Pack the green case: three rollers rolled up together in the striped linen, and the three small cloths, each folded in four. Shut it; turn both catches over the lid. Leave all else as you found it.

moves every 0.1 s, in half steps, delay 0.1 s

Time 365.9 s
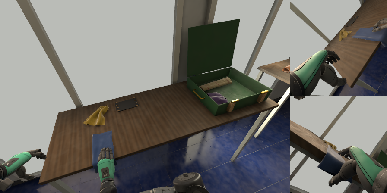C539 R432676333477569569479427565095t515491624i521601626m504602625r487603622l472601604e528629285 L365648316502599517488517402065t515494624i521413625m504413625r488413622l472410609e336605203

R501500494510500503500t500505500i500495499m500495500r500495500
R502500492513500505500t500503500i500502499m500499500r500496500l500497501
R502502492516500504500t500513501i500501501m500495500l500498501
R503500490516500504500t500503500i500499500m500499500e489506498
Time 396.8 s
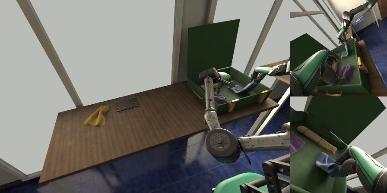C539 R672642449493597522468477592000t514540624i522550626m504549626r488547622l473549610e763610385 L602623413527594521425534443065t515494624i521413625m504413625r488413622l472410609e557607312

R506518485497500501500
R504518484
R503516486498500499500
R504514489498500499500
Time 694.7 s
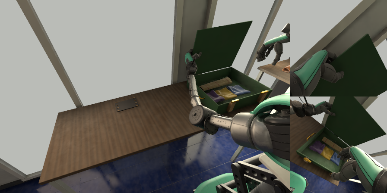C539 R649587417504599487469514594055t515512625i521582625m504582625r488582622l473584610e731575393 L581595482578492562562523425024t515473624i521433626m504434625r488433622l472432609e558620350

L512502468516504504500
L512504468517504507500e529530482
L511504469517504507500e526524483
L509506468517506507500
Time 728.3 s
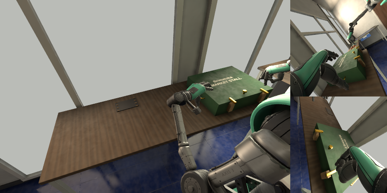C539 R673628424495600503411495545000t521544580i518548624m506543574r490540566l478538560e758571356 L569620392553576538438565456096t515510624i521395625m504396626r487395621l472399604e536629288

R518458473 L491476476
R518458473 L489476475499498502500
R519460471 L489478475499498502500
R518458473 L489476475499496502500
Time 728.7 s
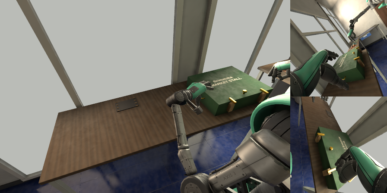C539 R677620418495600503411494545000t521544580i518548624m506543574r490540566l478538560e760568348 L567615387551577538438563454096t515510624i521396625m504396626r487395622l473400605e535627284

R516460472 L491476476499496502500
R517462475 L491478479498498503500
R515468478 L492482482499498502500
R511474485 L494486487499498502500
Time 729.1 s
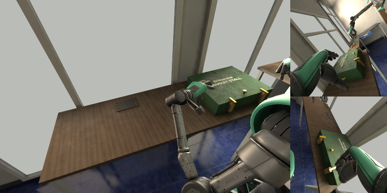C539 R680612413495600503411495545000t521544580i518548624m506543574r490540566l478538560e761566341 L565611383549578538438562452096t515510624i521396625m504396626r487395622l473400605e534626281

R506482490 L496490491
R504492493
hold
R500500500 L500500500
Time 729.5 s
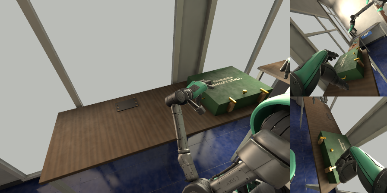C539 R681610412495600502411495545000t521544580i518548624m506543574r490540566l478538560e761566339 L564610381548579538438562452096t515510624i521396625m504396626r487395622l473400605e534625280

hold
hold
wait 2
Rt499501507i499509502m500500504r500500501
Rt498492529i499528505m499503521r500498513l500498505
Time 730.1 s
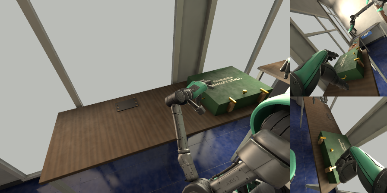C539 R681610412495600502411495545000t521544582i517550625m506543575r490540567l478538560e761566339 L564610381548579538438562452096t515510624i521396625m504396626r487395622l473400605e534625280

Rt495468542i501545502m498525542r498508537l500501527
Rt495449533i503543498m498549543r496544552l497525546
Rt497456514i504530495m499556526r496561540l493561537
R500498500t499473499m500532509r498550515l493559515
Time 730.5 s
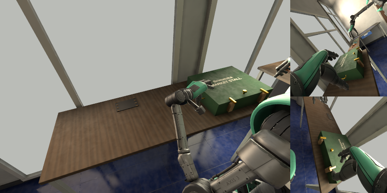C539 R681610412495600502411495545081t516498626i519600626m504588625r486578622l474565609e761566339 L564610381548579538438562452096t515510624i521396625m504396626r487395622l473400605e534625280

Rm500518500r502523500l498536496
Rr501512498l500514493
hold
Rr500505499
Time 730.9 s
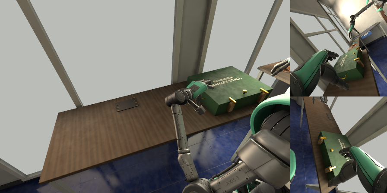C539 R681610412495600502411495545096t516488623i521606624m504606625r487605622l472601604e761566339 L564610381548579538438562452096t515510624i521396625m504396626r487395622l473400605e534625280

hold
hold
hold
hold
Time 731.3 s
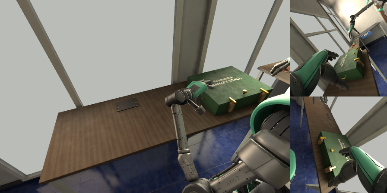C539 R681610412495600502411495545096t516488623i521606624m504606625r487607622l472601604e761566339 L564610381548579538438562452096t515510624i521396625m504396626r487395622l473400605e534625280

hold
hold
hold
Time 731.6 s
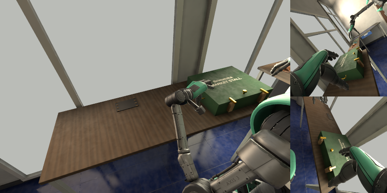C539 R681610412495600502411495545096t516488623i521606624m504606625r487607622l472601604e761566339 L564610381548579538438562452096t515510624i521396625m504396626r487395622l473400605e534625280

hold
hold
hold
hold
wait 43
done
